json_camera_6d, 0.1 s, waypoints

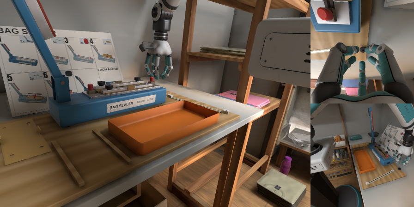R 13 -127 850, -6 94 34, 18 -32 93, 36, tips 0 -26 147, 24 -7 146, 15 21 147, -15 21 146, -24 -8 147. Base. Camera 264, 6 -94 -33
{"arm": {"position": [0.013, -0.127, 0.850], "rotation": [-0.981, -0.121, 0.152, 0.184, -0.323, 0.928], "gripper": 0.036, "thumb": [0.000, -0.026, 0.147], "index": [0.024, -0.007, 0.146], "middle": [0.015, 0.021, 0.147], "ring": [-0.015, 0.021, 0.146], "little": [-0.024, -0.008, 0.147]}, "base": [0.000, 0.000, 0.000]}

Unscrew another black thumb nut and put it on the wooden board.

{"arm": {"position": [-0.007, -0.131, 0.827], "rotation": [-0.822, -0.238, 0.517, 0.566, -0.248, 0.786], "gripper": 0.035, "thumb": [0.000, -0.026, 0.147], "index": [0.024, -0.007, 0.146], "middle": [0.015, 0.021, 0.146], "ring": [-0.015, 0.021, 0.147], "little": [-0.024, -0.008, 0.147]}, "base": [0.000, 0.000, 0.000]}
